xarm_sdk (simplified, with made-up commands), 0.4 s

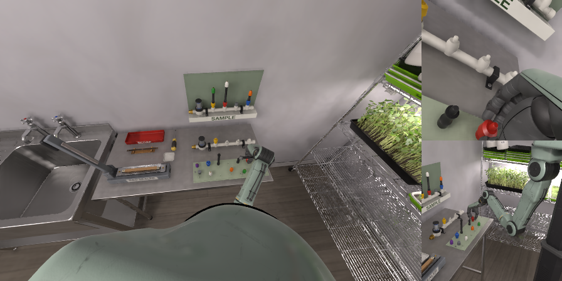R 635 11 40, 0 0 -100, 96 29 0, 21, tips 19 36 148, 31 77 150, 8 76 149, -14 49 78. Base. Head 25 51. Camera 99 32 818, 57 27 -78, 42 -91 0
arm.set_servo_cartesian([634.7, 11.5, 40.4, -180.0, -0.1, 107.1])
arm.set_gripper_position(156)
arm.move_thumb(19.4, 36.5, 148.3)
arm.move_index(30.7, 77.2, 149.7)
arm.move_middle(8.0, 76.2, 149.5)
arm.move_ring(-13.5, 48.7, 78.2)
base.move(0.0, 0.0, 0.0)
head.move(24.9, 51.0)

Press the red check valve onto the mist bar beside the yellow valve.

arm.set_servo_cartesian([635.7, 13.0, 49.2, -180.0, -0.1, 107.1])
arm.set_gripper_position(33)
arm.move_thumb(20.5, 49.9, 144.2)
arm.move_index(29.8, 69.0, 147.7)
arm.move_middle(8.0, 69.0, 147.4)
arm.move_ring(-13.5, 48.4, 72.6)
base.move(-0.1, 0.0, 0.0)
head.move(24.8, 51.0)
